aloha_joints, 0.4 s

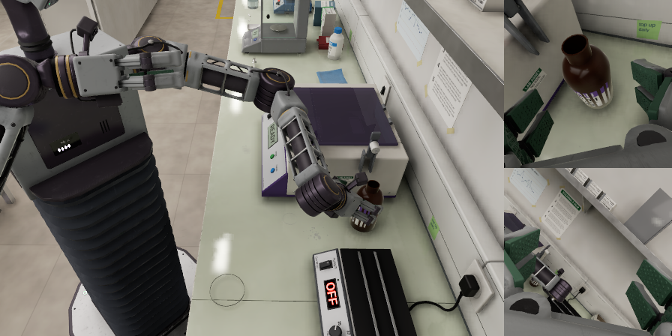R joints 71 26 -37 128 -118 58 4, 450 92 573, 43 90 -7, 84 -37 41, 112. L joints 70 46 -75 85 -149 114 113, 647 451 134, 5 77 -64, 100 -8 -2, 105. Torso joints 413. Camera 935 -202 857, -54 51 -67, 69 72 -1
[1.216, 0.807, -1.313, 1.484, -2.598, 1.989, 1.966, 0.93, 1.234, 0.457, -0.647, 2.227, -2.059, 1.012, 0.069, 1.00, 0.413]

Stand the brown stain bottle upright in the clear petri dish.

[1.218, 0.814, -1.325, 1.476, -2.587, 1.966, 1.971, 0.93, 1.232, 0.458, -0.648, 2.227, -2.059, 1.010, 0.068, 1.00, 0.413]
